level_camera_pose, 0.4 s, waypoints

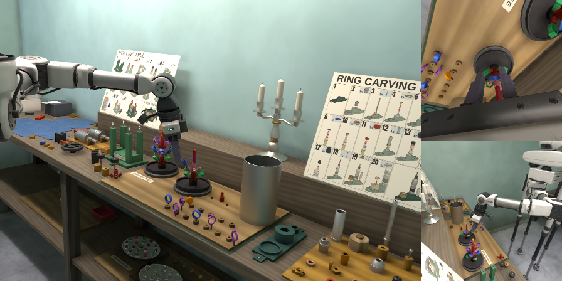R -79 342 1027, 22 97 7, -10 -5 99, 28. Camera 461, 2 27 96, 100 -7 0
R480586507522597507490495599028

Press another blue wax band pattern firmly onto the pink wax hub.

R482586504516599500493501600028
